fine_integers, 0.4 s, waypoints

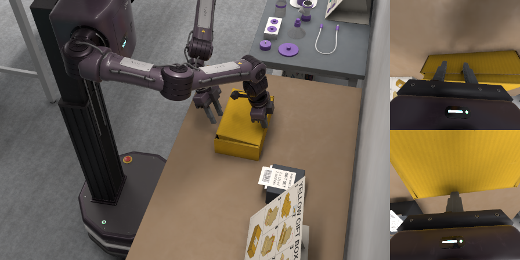R 617 -37 90, 19 6 -98, 8 99 8, 0. L 434 -10 72, 39 -24 -89, 36 93 -9, 40. Base. Camera 702 -1285 1456, -18 64 -74, 98 21 -6
61713,-3720,9025,1279,29524,1044,0,43437,-1015,7205,4674,26447,-2410,4000,0,0,0

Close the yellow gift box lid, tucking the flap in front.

61572,-3879,7342,1267,29567,975,0,43915,-997,7745,4650,26491,-2522,4000,-4,0,3
